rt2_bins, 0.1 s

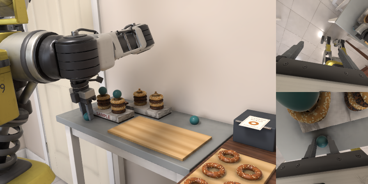R 385 13 858, 13 -5 -99, -37 -93 0, 34. L 300 269 1140, 0 0 -100, 0 -100 0, 110. Base. Camera -439 -580 1233, 88 39 -28, 39 -92 -6

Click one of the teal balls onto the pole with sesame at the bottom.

0 128 128 141 128 128 128 253 128 128 128 128 128 128 0 128 128 128
